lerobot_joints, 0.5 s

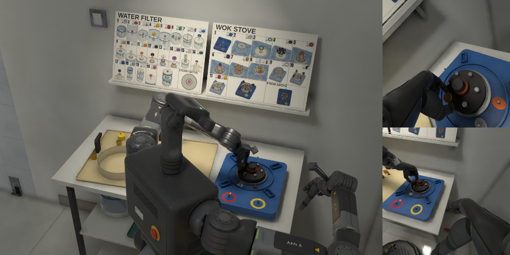R joints 81 52 -76 97 -76 60 -163, 479 -137 200, -36 36 -86, 83 55 -11, 96, tips 15 -12 123, 21 106 124, 4 106 125, -13 107 122, -28 104 102. L joints 89 49 -102 112 44 -78 94, 503 228 104, 1 1 -100, -93 -37 -1, 14, tips 15 -27 124, 16 -67 125, 7 -45 62, -10 -43 56, -22 -42 51. Torso joints 301. Base. Camera -543 -887 1309, 48 68 -56, 82 -57 0
{"right_j1.pos": 81.0, "right_j2.pos": 51.8, "right_j3.pos": -76.1, "right_j4.pos": 96.7, "right_j5.pos": -76.0, "right_j6.pos": 60.0, "right_j7.pos": -163.0, "right_grip.pos": 100, "right_thumb_x.pos": 14.9, "right_thumb_y.pos": -12.0, "right_thumb_z.pos": 123.1, "right_index_x.pos": 21.1, "right_index_y.pos": 105.6, "right_index_z.pos": 124.2, "right_middle_x.pos": 4.0, "right_middle_y.pos": 106.3, "right_middle_z.pos": 125.3, "right_ring_x.pos": -12.5, "right_ring_y.pos": 106.7, "right_ring_z.pos": 121.6, "right_little_x.pos": -28.1, "right_little_y.pos": 104.4, "right_little_z.pos": 102.2, "left_j1.pos": 89.1, "left_j2.pos": 48.7, "left_j3.pos": -101.9, "left_j4.pos": 111.8, "left_j5.pos": 44.4, "left_j6.pos": -78.3, "left_j7.pos": 94.1, "left_grip.pos": 15, "left_thumb_x.pos": 15.4, "left_thumb_y.pos": -26.8, "left_thumb_z.pos": 123.9, "left_index_x.pos": 15.8, "left_index_y.pos": -67.3, "left_index_z.pos": 125.2, "left_middle_x.pos": 6.8, "left_middle_y.pos": -45.2, "left_middle_z.pos": 62.3, "left_ring_x.pos": -10.4, "left_ring_y.pos": -42.6, "left_ring_z.pos": 56.0, "left_little_x.pos": -22.1, "left_little_y.pos": -41.8, "left_little_z.pos": 50.5, "t1.pos": 301.2, "forward.pos": 0.0, "left.pos": 0.0, "turn_left.pos": 0.0}

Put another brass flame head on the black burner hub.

{"right_j1.pos": 81.1, "right_j2.pos": 51.9, "right_j3.pos": -76.1, "right_j4.pos": 96.8, "right_j5.pos": -76.1, "right_j6.pos": 60.0, "right_j7.pos": -162.9, "right_grip.pos": 100, "right_thumb_x.pos": 14.9, "right_thumb_y.pos": -12.0, "right_thumb_z.pos": 123.1, "right_index_x.pos": 21.1, "right_index_y.pos": 105.6, "right_index_z.pos": 124.3, "right_middle_x.pos": 3.9, "right_middle_y.pos": 106.3, "right_middle_z.pos": 125.3, "right_ring_x.pos": -12.6, "right_ring_y.pos": 106.7, "right_ring_z.pos": 121.6, "right_little_x.pos": -28.2, "right_little_y.pos": 104.3, "right_little_z.pos": 102.2, "left_j1.pos": 92.2, "left_j2.pos": 61.1, "left_j3.pos": -100.6, "left_j4.pos": 120.1, "left_j5.pos": 47.0, "left_j6.pos": -72.7, "left_j7.pos": 81.2, "left_grip.pos": 23, "left_thumb_x.pos": 15.4, "left_thumb_y.pos": -21.8, "left_thumb_z.pos": 123.9, "left_index_x.pos": 15.9, "left_index_y.pos": -72.3, "left_index_z.pos": 125.2, "left_middle_x.pos": 5.8, "left_middle_y.pos": -43.8, "left_middle_z.pos": 72.6, "left_ring_x.pos": -10.4, "left_ring_y.pos": -41.1, "left_ring_z.pos": 62.7, "left_little_x.pos": -21.8, "left_little_y.pos": -39.4, "left_little_z.pos": 56.3, "t1.pos": 301.3, "forward.pos": 0.0, "left.pos": 0.0, "turn_left.pos": 0.0}
